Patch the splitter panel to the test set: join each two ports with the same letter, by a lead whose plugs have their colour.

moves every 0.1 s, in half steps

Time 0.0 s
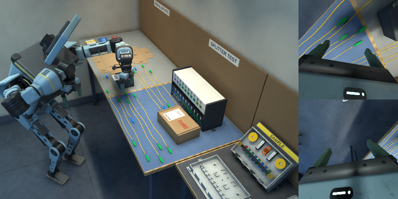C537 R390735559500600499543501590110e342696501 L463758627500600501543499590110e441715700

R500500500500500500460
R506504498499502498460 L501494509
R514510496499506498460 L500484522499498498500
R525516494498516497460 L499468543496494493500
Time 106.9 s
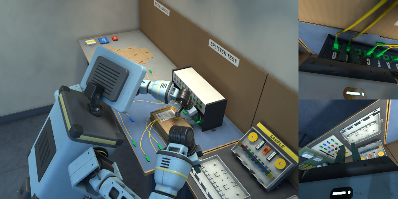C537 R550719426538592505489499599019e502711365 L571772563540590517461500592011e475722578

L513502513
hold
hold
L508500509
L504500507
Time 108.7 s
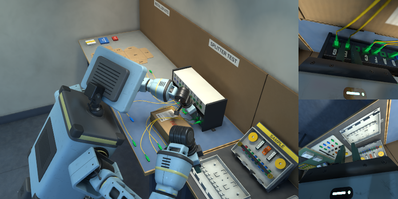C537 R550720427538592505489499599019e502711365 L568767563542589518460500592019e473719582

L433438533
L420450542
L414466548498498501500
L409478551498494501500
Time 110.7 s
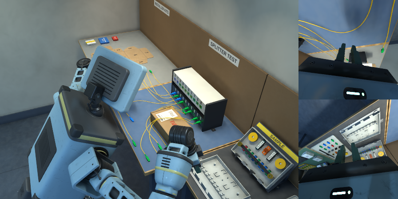C537 R550719427538592505489499599019e502711365 L470763620507589545401500515019e395720627

L407522555500462500500
L408522557500462500500
L408524557501464502500
L408524557501464502500
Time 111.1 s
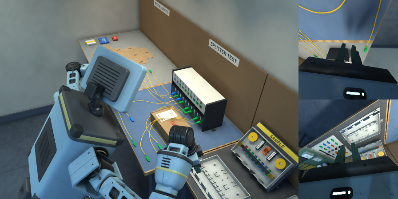C537 R550719427538592505489499599019e502711365 L449768633495589545401500487019e377725624

L410524555500464500500
Re500498500 L410524555500464500500e433522474
L418524550501470502500
L432520541500480500500
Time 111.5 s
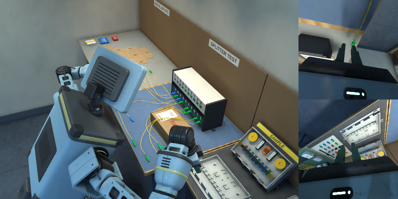C537 R550720427538592505489499599019e502711365 L430774644483589542407500463019e363730619

L450514530500490500500
L473508517
L490504506
L497502502
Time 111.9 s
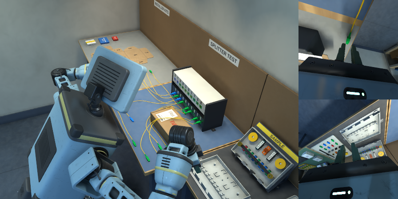C537 R550719427538592505489499599019e502711365 L423776649482589541409501458019e357731616

hold
hold
hold
L503514498499502503500
L506528498
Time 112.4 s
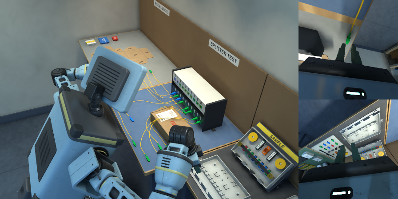C537 R550719427538592505489499599019e502711365 L423776649482589541409500459019e357731616

L506532498500502500500
L503528501
L500518500
L500508500
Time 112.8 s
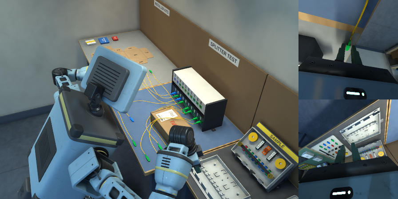C537 R550719427538592505489499599019e502711365 L424783649481589541408499460019e358730616

hold
L500502500
L500500500500500500481
L500500500
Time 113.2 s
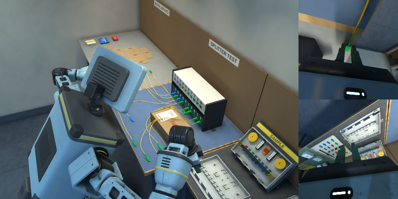C537 R550719427538592505489499599019e502711365 L424783649482589541408500460016e358730616

hold
hold
hold
hold
L502482496
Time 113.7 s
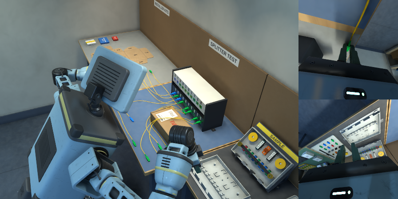C537 R550720427538592505489499599019e502711365 L424783648481589541408499460011e358730616

L506460491500502500500e504508500
L518436479500514500500
L530420464500524500500
L543420449500532500500
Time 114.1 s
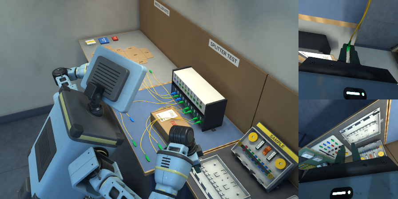C537 R550719427538592505489499599019e502711365 L429768643487589543404500472011e359731617

L554428437500536500500
L561440428498536501500
L565450423498536501500
L568460421500536500500
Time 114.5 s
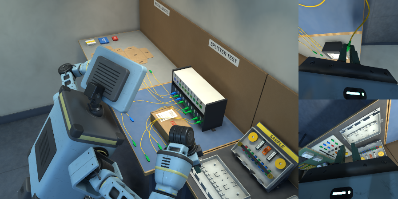C537 R550720427538592505489499599019e502711365 L442756627499589545400500499011e369726622

L569466418500538500500
L570470417500538500500
L572474416499536498500e584460513
L572478416497536499500e582456509
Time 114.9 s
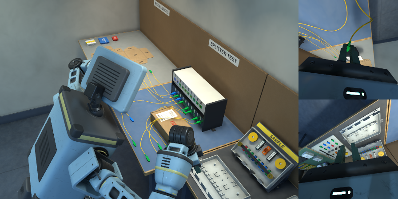C537 R550720427538592505489499599019e502711365 L457749609512589544404499527011e386719626

L571480414498538501500e588456503
L573484413500538500500e593460497
L575486414499538498500e593462490
L574488415497538499500e590468485
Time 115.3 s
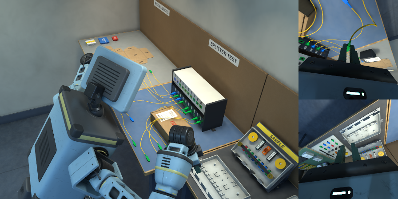C537 R550719427538592505489499599019e502710365 L471746592522589540413499550011e406710625

L574490415499538498500e590470478
L575492414500538500500e591472472
L576494415500538500500
L579496419499538498500
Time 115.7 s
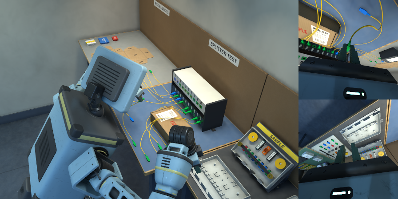C537 R550720427538592505489499599019e502711365 L490744572533589531433499575011e426704619

L581500422499536498500
L586504426499536498500e574494460
L590506433499536498500
L595512448499528498500
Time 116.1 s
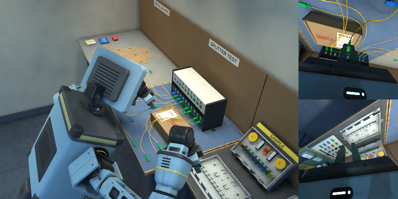C537 R550720427538592505489499599019e502711365 L508745556540589520455500589011e443703611

L601518464500518500500
L603524491
L606526513501502497500
L601526532
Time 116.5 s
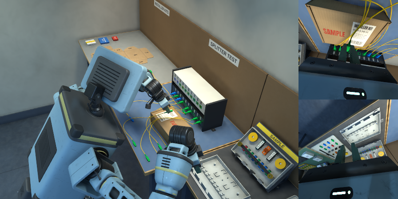C537 R550720427538592505489499599019e502711365 L531750554541589518461500592011e456707602

L597522545
L597520552
L596520553e530512469
L590530552e535520466
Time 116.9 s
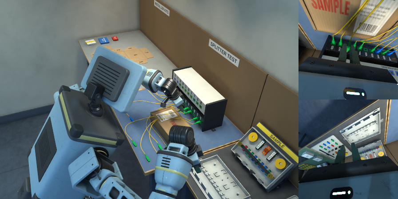C537 R550719427538592505489499599019e502711365 L549754563541590518461500592011e463711596

L579542545e531528466
L551560531
L526566519
L508560509
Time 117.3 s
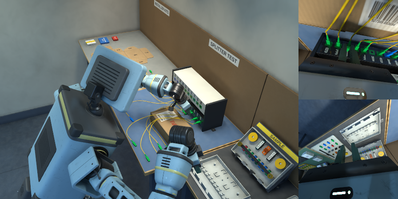C537 R550720427538592505489499599019e501710365 L562767569541589518461500592011e468718590

L502540506
L499522503
L499510503
L498504501
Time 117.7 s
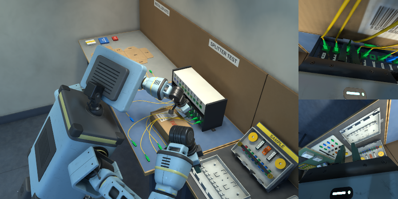C537 R550720427538592505489499599019e501710365 L562772569542589518460500592011e468721591

hold
L500500500
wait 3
L506500501
L512498504
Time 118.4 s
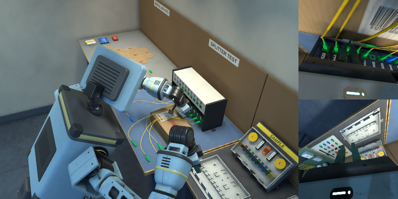C537 R550719427538592505489499599019e501710365 L562772569542589518460500592011e468721590

L515498505500498500500
L512500504
L509502504
L508500505
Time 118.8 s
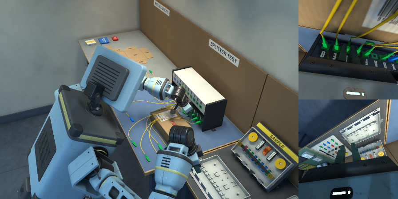C537 R550719427538592505489499599019e501710365 L565772570541589518460500592011e470721588

L507500503
L504500502500500500500
hold
hold
L508500505
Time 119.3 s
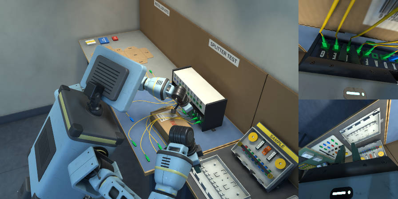C537 R550719427538592505489499599019e501710365 L565772571541590518460500592011e470721587

L513500509
hold
hold
hold
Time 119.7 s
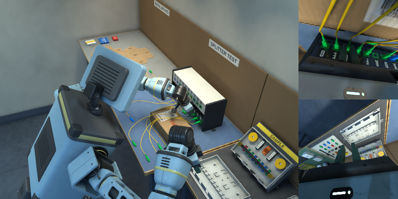C537 R550719426538592505489499599019e501710365 L566772571540590518460500592011e471722586

L515500512
L519500514
L517500515
hold
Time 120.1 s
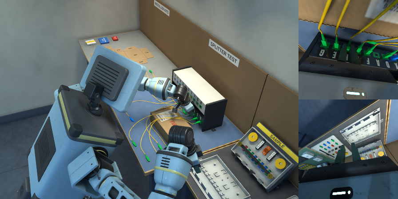C537 R550719426538592505489499599019e501710365 L567772571540590517460500592011e472722585

hold
L512500511
hold
L508500509
L504500507
L501500502
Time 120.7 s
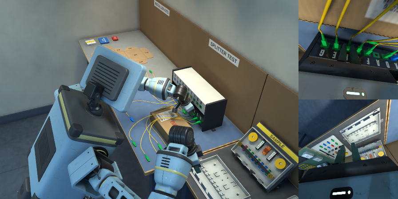C537 R550719426538592505489499599019e501710365 L567772571540590517460500592011e471722586

L497500499
hold
L497498499
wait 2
L500500500
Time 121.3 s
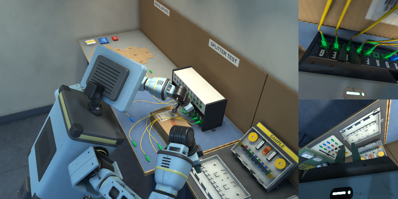C537 R550720427538592505489499599019e501710365 L567772571541589518460500592011e471722587

hold
hold
hold
L498500501500500500510
L498500501500500500508
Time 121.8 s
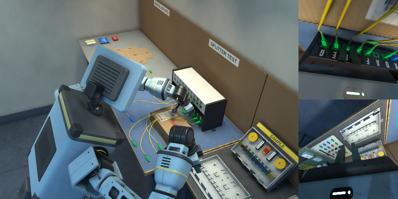C537 R550720427538592505489499599019e501710365 L567772571541589518460500592017e471722586

hold
hold
L499494498
L492478498500498500500
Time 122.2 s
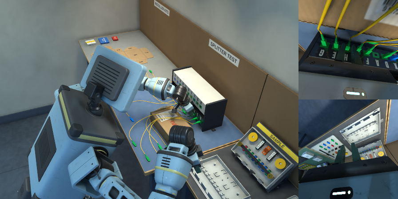C537 R550720427538592505489499599019e501710365 L566771571541589518460500592019e471722587

L478462507500490500500
L460454526500478500500
L444458543500468500500
L436470553498464501500
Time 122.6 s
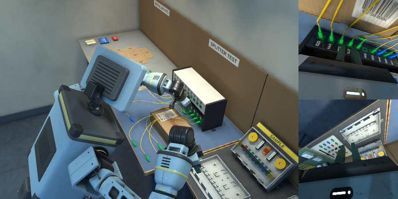C537 R550720427538592505489499599019e501710365 L558762576539589524447500585019e466716593

L433482559499464503500
L431490563501464502500
L433494562500464500500
L433500562500462500500
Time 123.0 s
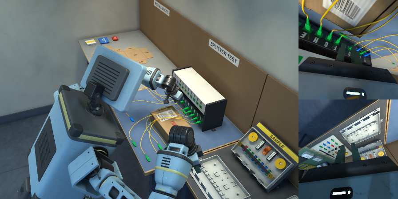C537 R550720427538592505489499599019e501710365 L544760589531589533426500567019e457713603

L434504564501462502500
L434506564499464503500
L434508564498464501500
L432510565500464500500
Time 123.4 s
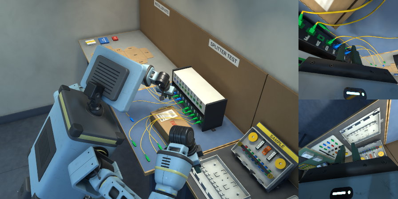C537 R550720427538592505489499599019e501710365 L529761603520589540410500544019e447714611

L434512564501464502500
L435514565501464502500
L435514565500464500500
L435514565500464500500e457504525
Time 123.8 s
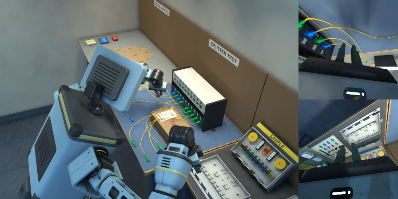C537 R550720427538592505489499599019e501710365 L515763617508589544402500518019e437716618

L437516564500464500500e459502521
L437516562500464500500
L441516559500466500500
L448516552500472500500
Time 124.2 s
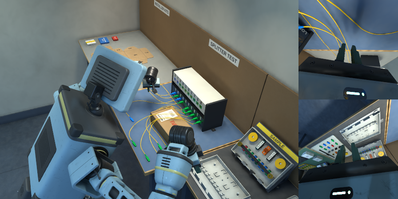C537 R550720427538592505489499599019e501710365 L501767631497589545400500492019e428717622

L459512540501482502500
L476506525
L490504511500498500500
L497502502
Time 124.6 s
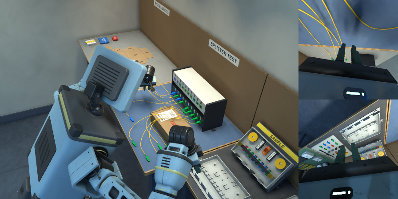C537 R550719427538592505489499599019e501710365 L495769637492589545401500483019e423719624

hold
hold
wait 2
B500503498
B500506496
